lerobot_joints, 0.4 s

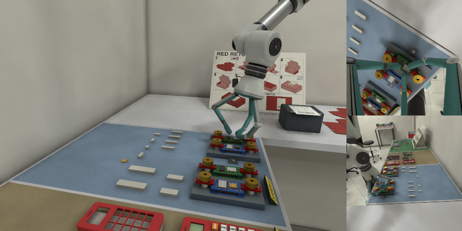R joints 25 95 -69 126 -121 40 43, 273 -359 13, 21 11 -97, -98 0 -21, 22, tips 0 -17 167, 15 9 168, -15 9 167. Torso joints 492. Base. Camera 308 315 298, 21 -93 -30, -97 -22 2
{"j1.pos": 25.1, "j2.pos": 94.9, "j3.pos": -68.9, "j4.pos": 125.8, "j5.pos": -120.8, "j6.pos": 39.9, "j7.pos": 43.5, "grip.pos": 13, "thumb_x.pos": 0.0, "thumb_y.pos": -16.8, "thumb_z.pos": 167.1, "index_x.pos": 15.2, "index_y.pos": 8.6, "index_z.pos": 167.6, "middle_x.pos": -15.4, "middle_y.pos": 8.9, "middle_z.pos": 167.2, "t1.pos": 492.2, "forward.pos": 0.0, "left.pos": 0.0, "turn_left.pos": 0.0}

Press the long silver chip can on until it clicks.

{"j1.pos": 26.4, "j2.pos": 91.7, "j3.pos": -66.8, "j4.pos": 124.7, "j5.pos": -117.2, "j6.pos": 49.9, "j7.pos": 45.1, "grip.pos": 5, "thumb_x.pos": 0.0, "thumb_y.pos": -7.9, "thumb_z.pos": 167.2, "index_x.pos": 8.4, "index_y.pos": 5.1, "index_z.pos": 167.6, "middle_x.pos": -8.6, "middle_y.pos": 5.5, "middle_z.pos": 167.3, "t1.pos": 492.2, "forward.pos": 0.0, "left.pos": 0.0, "turn_left.pos": 0.0}
